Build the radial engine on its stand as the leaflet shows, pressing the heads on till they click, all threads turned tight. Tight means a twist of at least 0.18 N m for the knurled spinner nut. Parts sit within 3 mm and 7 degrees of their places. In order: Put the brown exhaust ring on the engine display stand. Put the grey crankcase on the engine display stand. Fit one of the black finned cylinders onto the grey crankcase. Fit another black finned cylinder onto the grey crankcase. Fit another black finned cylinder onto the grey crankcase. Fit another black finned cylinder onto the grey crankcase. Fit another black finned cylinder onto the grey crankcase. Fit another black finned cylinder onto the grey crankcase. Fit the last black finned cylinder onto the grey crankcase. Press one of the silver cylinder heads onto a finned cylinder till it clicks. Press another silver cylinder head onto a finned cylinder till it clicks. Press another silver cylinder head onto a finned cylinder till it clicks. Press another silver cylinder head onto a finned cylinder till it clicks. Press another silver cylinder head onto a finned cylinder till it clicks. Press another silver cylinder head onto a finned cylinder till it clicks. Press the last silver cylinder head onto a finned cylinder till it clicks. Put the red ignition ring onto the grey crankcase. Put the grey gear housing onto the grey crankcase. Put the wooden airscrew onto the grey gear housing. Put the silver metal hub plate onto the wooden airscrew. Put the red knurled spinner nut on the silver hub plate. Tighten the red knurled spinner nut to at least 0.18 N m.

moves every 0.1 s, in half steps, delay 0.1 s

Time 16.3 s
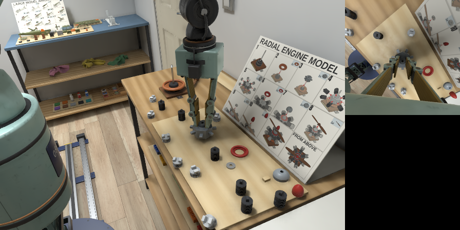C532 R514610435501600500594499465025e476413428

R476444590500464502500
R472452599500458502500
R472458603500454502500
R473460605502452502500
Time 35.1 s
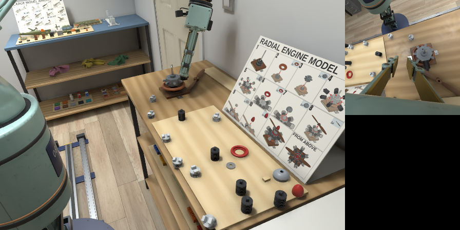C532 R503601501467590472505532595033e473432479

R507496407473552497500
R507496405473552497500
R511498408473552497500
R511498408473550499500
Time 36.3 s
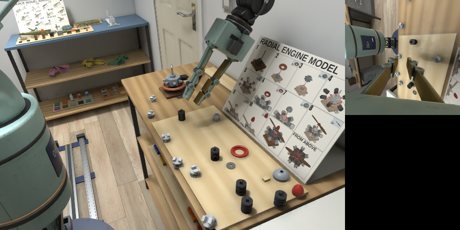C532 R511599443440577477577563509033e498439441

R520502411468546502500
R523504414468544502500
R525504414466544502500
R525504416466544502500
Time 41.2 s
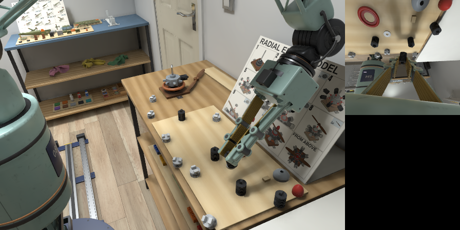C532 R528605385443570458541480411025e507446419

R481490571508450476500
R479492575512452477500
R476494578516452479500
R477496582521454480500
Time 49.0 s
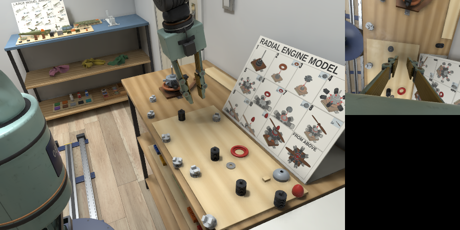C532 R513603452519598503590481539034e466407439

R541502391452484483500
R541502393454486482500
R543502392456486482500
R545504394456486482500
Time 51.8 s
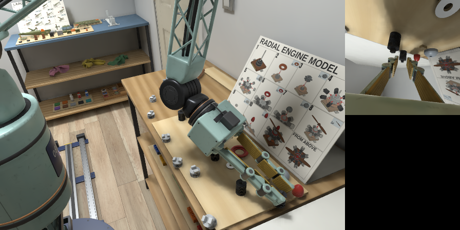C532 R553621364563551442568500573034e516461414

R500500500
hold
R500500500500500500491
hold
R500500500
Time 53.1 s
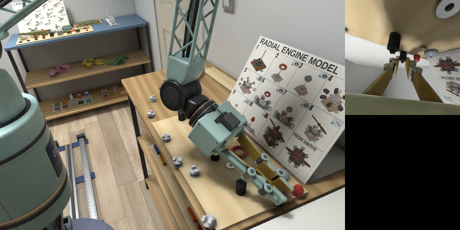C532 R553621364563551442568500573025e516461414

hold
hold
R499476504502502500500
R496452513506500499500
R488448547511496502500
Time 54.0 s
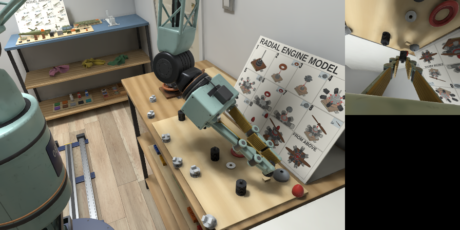C532 R548611384562563453565492576025e501439425

R477496614542496527500
R479498614544496526500
R479498614542496529500
R477498614540494531500
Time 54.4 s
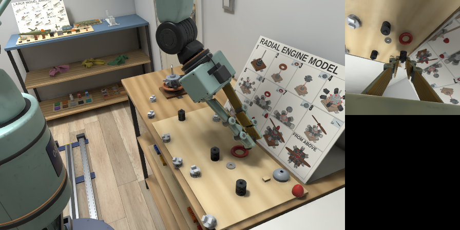C532 R543610408550583473567484573025e487423428

R477498614540494531500
R478500612538494531500
R478500612536492532500
R480500612532490531500
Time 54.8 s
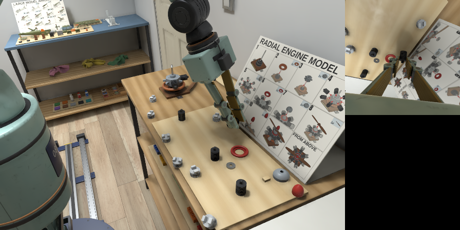C532 R538611432531595495568481571025e480417429

R480496612530490531500
R485492617529490533500
R486490619527488536500
R483494617527488536500
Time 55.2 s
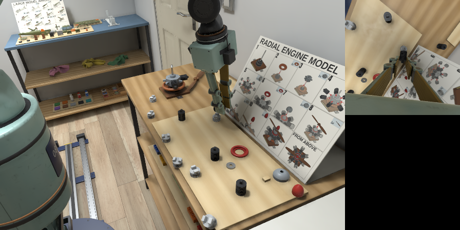C532 R532611455509599513567485572025e481418433

R479500616527488536500
R477504614525486536500
R476506612521484537500
R474506613519484537500
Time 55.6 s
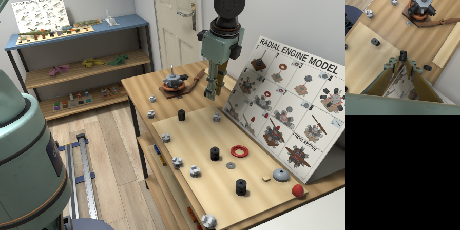C532 R527611479482595525563492577025e488427441

R472510613517482536500
R467514608514482530500
R466520602510484522500
R466526580507488513500
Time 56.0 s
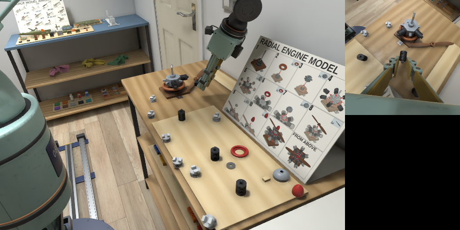C532 R521613501459587526553499585025e495441454

R467532553505492505500
R476524525504496501500
hold
hold
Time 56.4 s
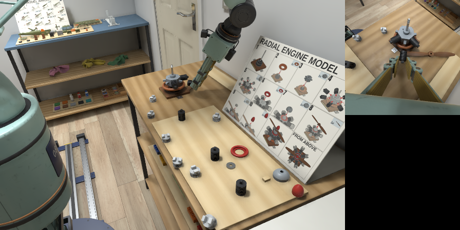C532 R516617508455586526549499587025e496446460

hold
hold
hold
R493502505498500500500
R485500509
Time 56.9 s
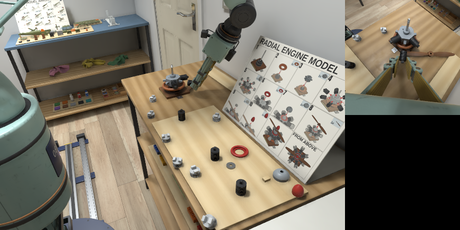C532 R516617508455585526549499587025e496446460

R480500512498500500500
R478500512
R478500512
R481500510
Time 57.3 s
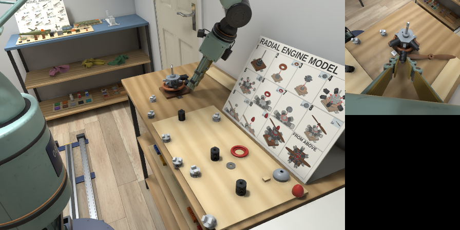C532 R511618511455586525549500587025e493444463

R487498508
R491500506
R493500503
R493500503
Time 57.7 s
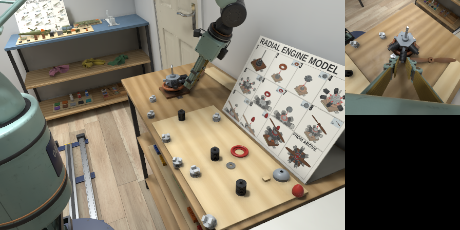C532 R509617512455586525549500587025e492444464

hold
hold
hold
R496500503
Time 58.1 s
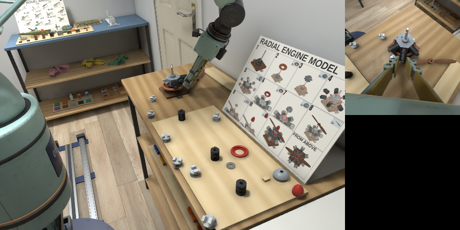C532 R508617513455586525549500587025e492444464

R493500505
R491500506
R491500504
R493500503
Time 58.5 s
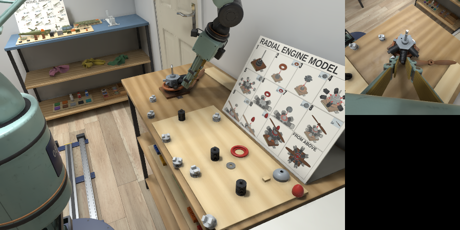C532 R506617513455586526549500587025e491443465

R493500505
hold
hold
hold
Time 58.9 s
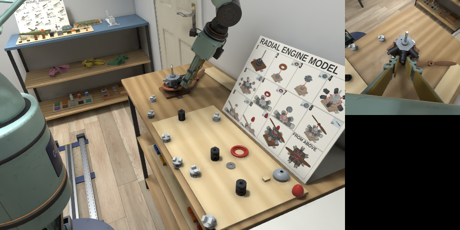C532 R506617514455586525549500587025e491443466

R496502501500500500510
R496502501500500500508
hold
hold
R506486497
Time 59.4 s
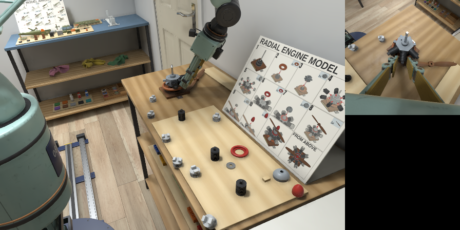C532 R505618514455586525549500587033e491443466

R513464493502502500500
R506446477504508497500
R484438456503514493500
R464444436499524486500
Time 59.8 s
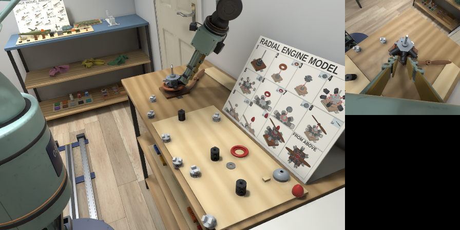C532 R505608509459586529554497584033e486433459

R455456425494534479500
R456470419489540476500
R462476418485542474500
R470482416481542473500
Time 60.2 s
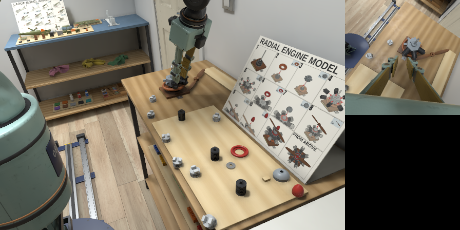C532 R497601495480592534572490569033e474417450

R474484413477542476500
R477488409472540479500
R480492402466538480500
R483494397463538478500
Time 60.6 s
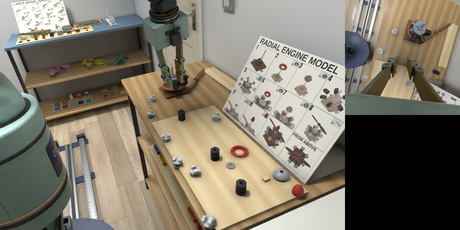C532 R492596473508598518589484543033e454401443

R489500396459534475500
R493508396457534476500
R501510394459536479500
R508506393464542482500
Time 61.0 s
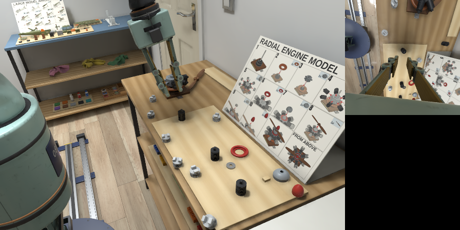C532 R491595451525596489595478523033e448399448

R515504393467548488500
R522504398470552493500
R526506401473554497500
R528506409475554497500
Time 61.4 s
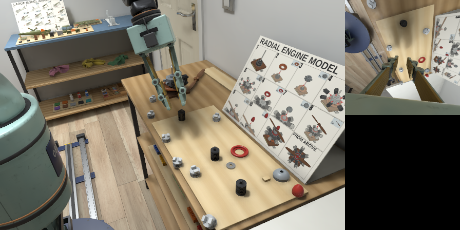C532 R495595429522591464596474493033e456403449

R531508415475554499500
R534508420477554498500
R537508426480554500500
R538508430480554502500
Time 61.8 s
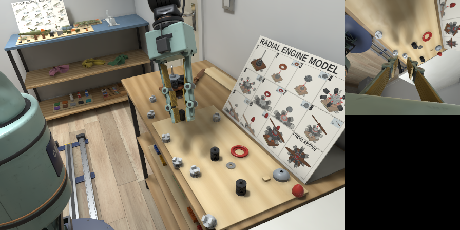C532 R501596411503585447587472460033e469411445

R540510433480554504500
R541512437481554506500
R540512442483552507500
R541512448486552511500
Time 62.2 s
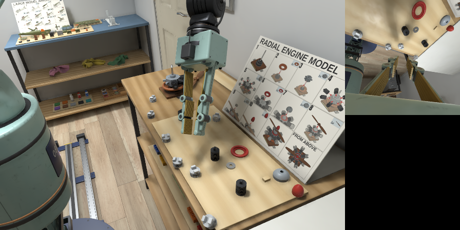C532 R508598398476577442567470432033e486423436

R541512450488552514500
R544514453491552516500
R543516455493550518500
R543516457497550519500
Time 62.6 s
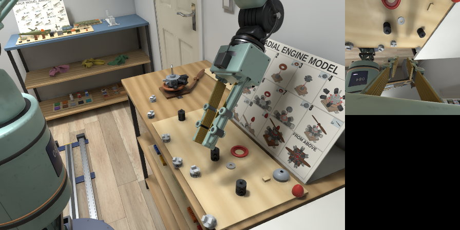C532 R516600388445569453540472413033e502440421

R543516459502550522500
R543516459508548523500
R546520463513548524500
R550520462515546524500
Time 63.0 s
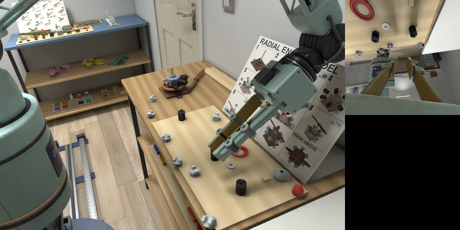C532 R525602380422560481510482402033e516460399

R558524461519544523500
R562528460522542522500
R568536461522534518500
R564542470517524513500
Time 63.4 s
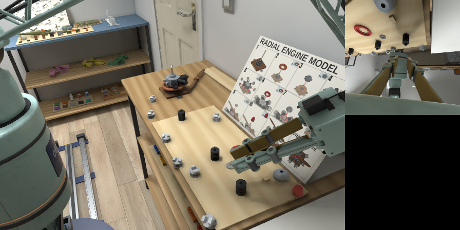C532 R538606372413548513483496402033e525487377

R538548485509512506500
R513546495505504503500
R502530500
hold
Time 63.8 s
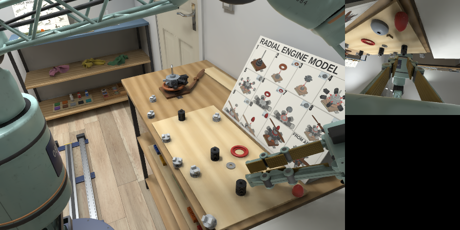C532 R542614371412543521477500403033e528503372

R502502500
hold
R498506500
R490516502500496498500
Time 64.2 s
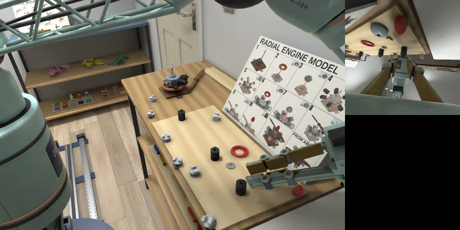C532 R542615370412544520478500403033e528503372

R482526503500492498500
R477530506
R476528504
R480524504
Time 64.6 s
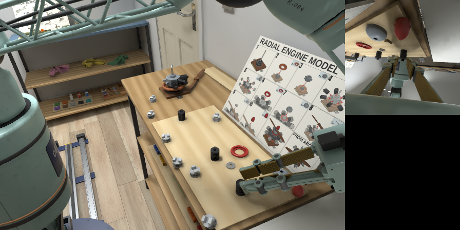C532 R538621371412544517481500402033e528503374

R488516502
R494508501
hold
hold
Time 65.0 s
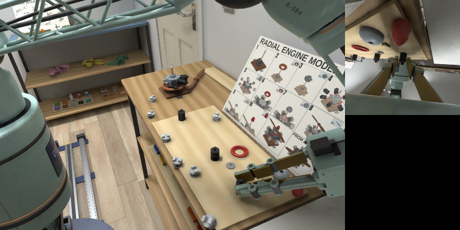C532 R536623372412544517481500402033e528503374

R500500500500500500491
R500500500
hold
hold
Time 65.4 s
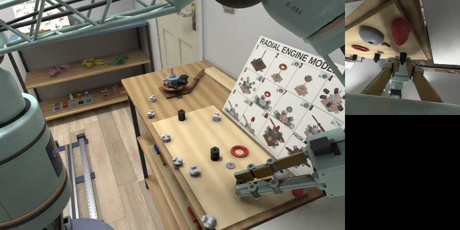C532 R536623372412544517481500402027e528503374

hold
hold
R501474504
R498448511498500500500
R494430534495502497500
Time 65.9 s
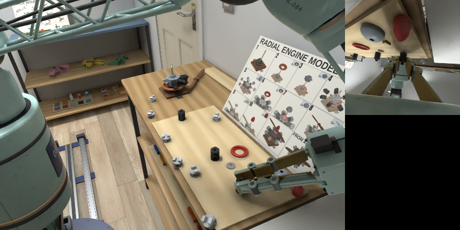C532 R536618373412544517481500402025e527498375

R489430561491506496500
R485436584487510494500
R481446595482514491500
R481458603478518490500
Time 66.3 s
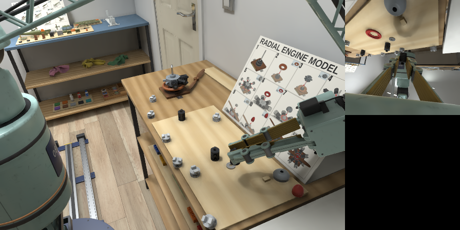C532 R533605388415550518475491404025e523478385

R481466605473522487500
R481474607473524487500
R481478607473524485500
R482482609473524485500
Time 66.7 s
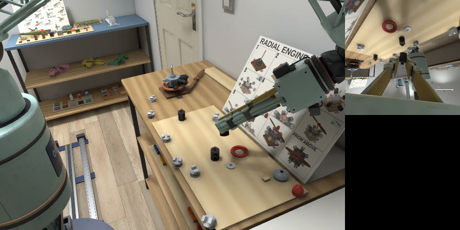C532 R528599411423562518459475412025e515458399

R480484610473524485500
R480488610473524485500
R480492612473524485500
R480494612473524485500
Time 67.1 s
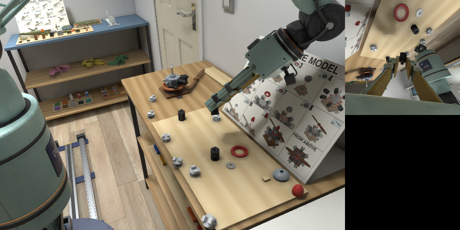C532 R524596434433573515443463426025e506444415

R480494610473524485500
R480498610473524485500
R480500612473524485500
R480502612473524485500
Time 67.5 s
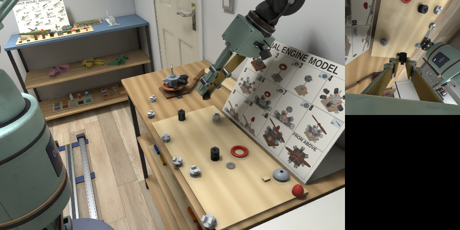C532 R520596454442581509430457443025e498436429

R478502610473524485500
R480506610473524485500
R480506610473522485500
R480510610473522485500
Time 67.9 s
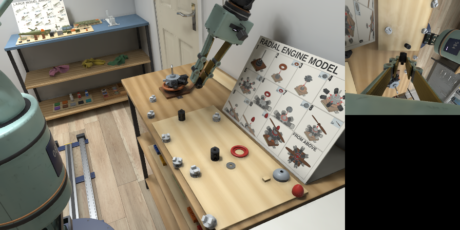C532 R515597480453588498416455469025e486430453

R477510608473522485500
R477512608475522484500
R477514608475522486500
R477516608473522487500
